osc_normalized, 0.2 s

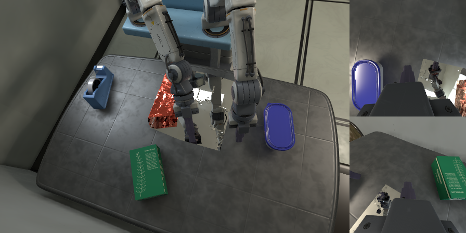R 815 227 110, 63 32 -71, 43 -90 -2, 0. L 767 386 97, 22 11 -97, 31 -95 -3, 0. Camera 1007 332 830, -33 -24 -91, -31 94 -14

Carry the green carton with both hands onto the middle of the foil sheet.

[0.208, -0.214, -0.011, -0.037, -0.003, 0.018, 1.00, 0.171, -0.245, -0.009, -0.044, -0.060, 0.040, 1.00]
